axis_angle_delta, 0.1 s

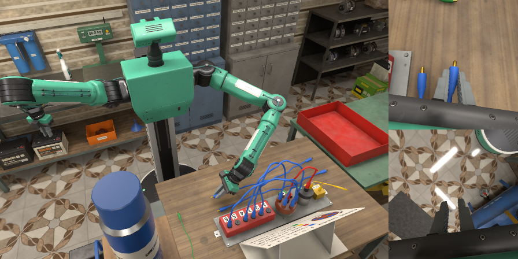R -38 -617 240, 1 0 -100, 50 87 0, 17. L 536 123 52, -7 -59 -80, -99 13 -1, 15. Base. Camera 1214 -219 1128, -72 25 -65, 35 93 -3

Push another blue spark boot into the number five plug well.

right position: 0.0 0.0 0.0
left position: 1.7 0.0 2.0; rotation: 0.90 -0.15 -0.41 14.1; gripper: 0.0
base: 0.0 0.0 0.0
